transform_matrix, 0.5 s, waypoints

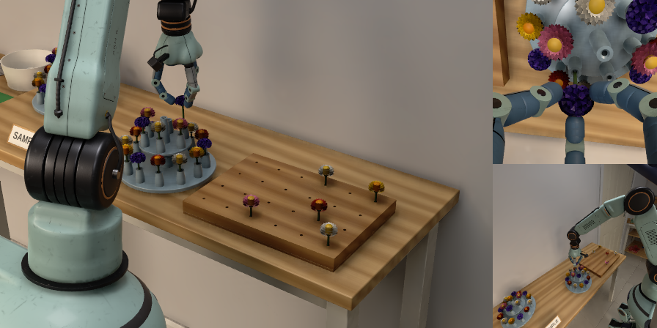R 429 179 1013, 6 1 -100, 35 94 3, 27, tips 0 -21 146, 20 12 146, -19 11 146. Base. Camera -748 -852 1713, 70 52 -48, 59 -81 -1
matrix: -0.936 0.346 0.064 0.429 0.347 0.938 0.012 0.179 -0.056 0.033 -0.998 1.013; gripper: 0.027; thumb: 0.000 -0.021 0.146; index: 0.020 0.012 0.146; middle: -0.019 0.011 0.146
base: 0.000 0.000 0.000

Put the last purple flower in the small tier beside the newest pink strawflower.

matrix: -0.936 0.346 0.065 0.431 0.348 0.938 0.011 0.181 -0.057 0.033 -0.998 0.985; gripper: 0.012; thumb: 0.000 -0.018 0.146; index: 0.018 0.010 0.145; middle: -0.017 0.009 0.146
